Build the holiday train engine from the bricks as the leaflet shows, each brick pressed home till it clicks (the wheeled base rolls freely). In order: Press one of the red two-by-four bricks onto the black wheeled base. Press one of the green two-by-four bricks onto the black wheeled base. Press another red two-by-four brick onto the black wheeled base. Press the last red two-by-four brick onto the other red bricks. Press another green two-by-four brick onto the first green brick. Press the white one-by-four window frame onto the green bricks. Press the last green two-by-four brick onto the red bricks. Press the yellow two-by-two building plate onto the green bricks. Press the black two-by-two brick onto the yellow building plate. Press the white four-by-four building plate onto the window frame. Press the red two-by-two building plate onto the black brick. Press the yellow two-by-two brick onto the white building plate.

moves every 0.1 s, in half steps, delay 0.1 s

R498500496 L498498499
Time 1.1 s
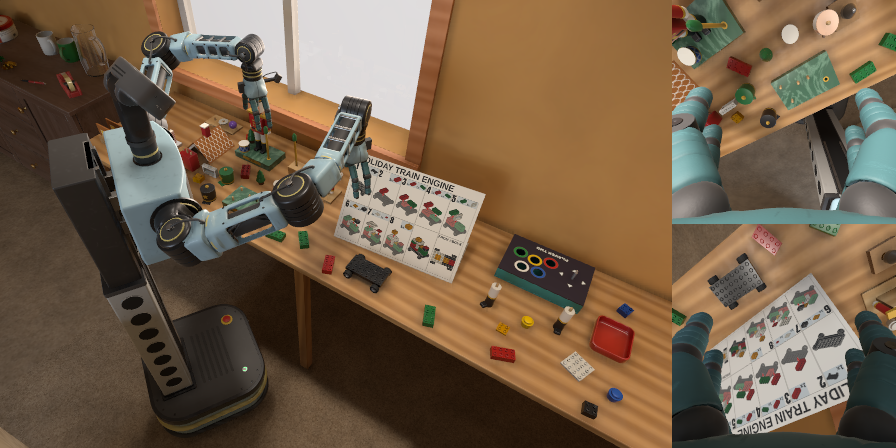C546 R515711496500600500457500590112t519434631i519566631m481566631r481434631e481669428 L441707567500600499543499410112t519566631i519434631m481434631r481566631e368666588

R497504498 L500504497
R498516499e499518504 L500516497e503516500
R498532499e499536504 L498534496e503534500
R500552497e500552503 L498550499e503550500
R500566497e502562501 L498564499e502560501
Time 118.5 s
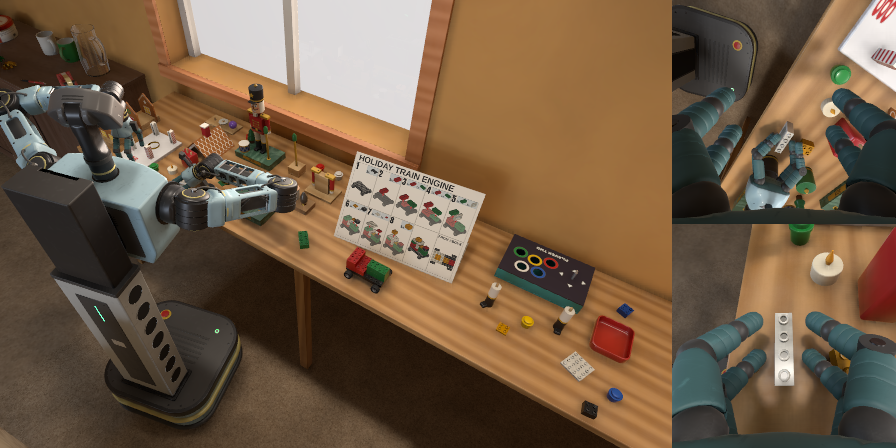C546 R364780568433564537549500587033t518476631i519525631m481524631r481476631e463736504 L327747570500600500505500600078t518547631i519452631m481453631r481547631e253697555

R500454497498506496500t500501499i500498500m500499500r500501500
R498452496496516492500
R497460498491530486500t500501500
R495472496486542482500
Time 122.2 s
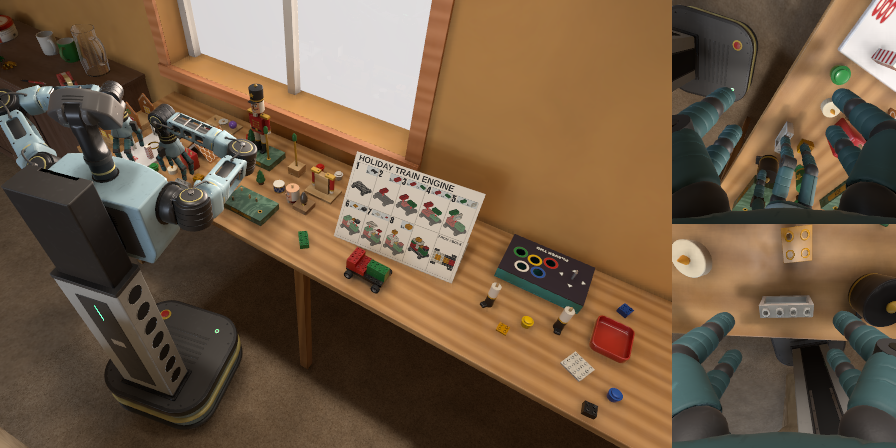C546 R363766567500600500587500451079t518452631i519548631m481548631r481452631e430724532 L327747570500600500505500600078t518547631i519452631m481453631r481547631e253697555

R495570479500498500500
R498560489
R499550494
R500532497
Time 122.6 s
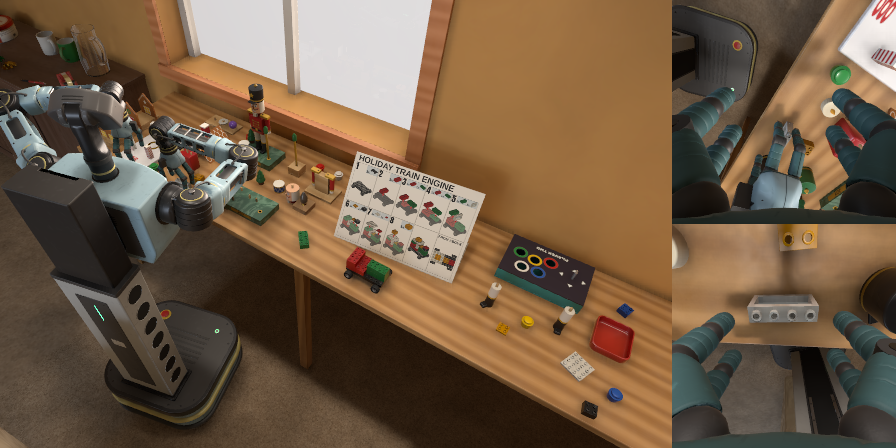C546 R362776564500600500587500451080t518452631i519548631m481548631r481452631e431728532 L327747570500600500505500600078t518547631i519452631m481453631r481547631e253697555

R500518497
hold
hold
hold
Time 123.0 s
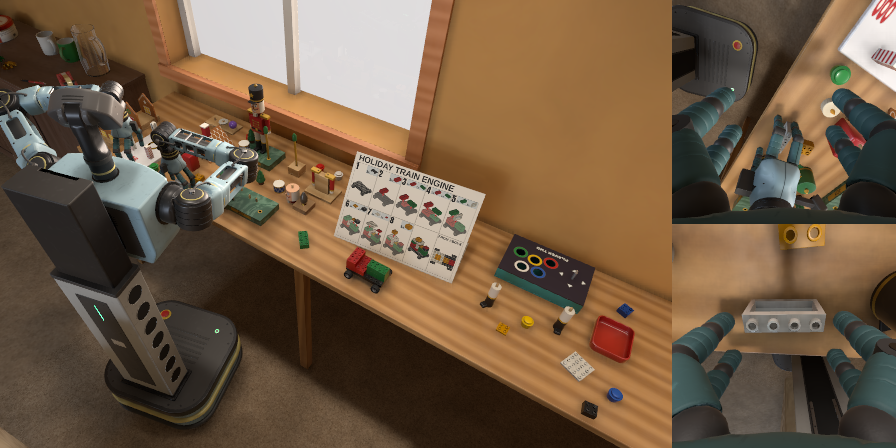C546 R362780564500600500587500451080t518452631i519548631m481548631r481452631e431730531 L327747570500600500505500600078t518547631i519452631m481453631r481547631e253697555

Rt500501500i500499500m500498500r500502500
Rt500511500i500488500m500488500r500512500
hold
Rt500511500i500488500m500488500r500512500
Rt500512500i500488500m500488500r500512500
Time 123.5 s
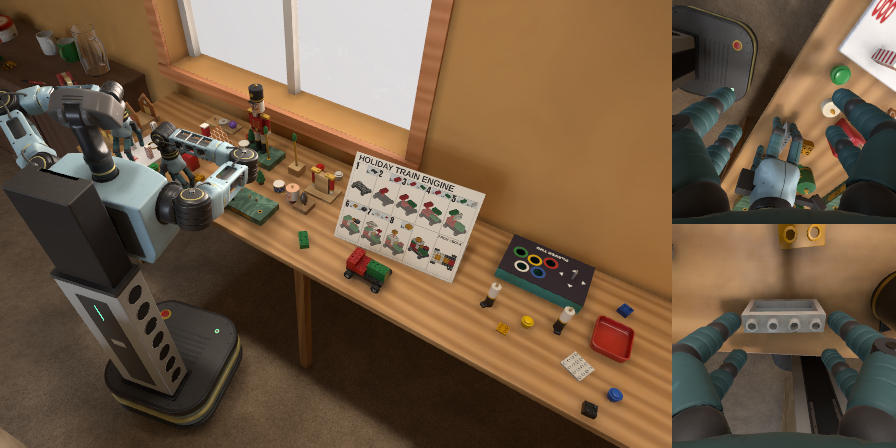C546 R362780564500600500587500451065t518460631i519541631m481540631r481460631e431730531 L327747570500600500505500600078t518547631i519452631m481453631r481547631e253697555

Rt500499500i500501500m500488500r500512500
Rm500488500r500512500
Rt500514497i500477496m500482495r500518495
Rt500529492i500458487m500468486r500532486
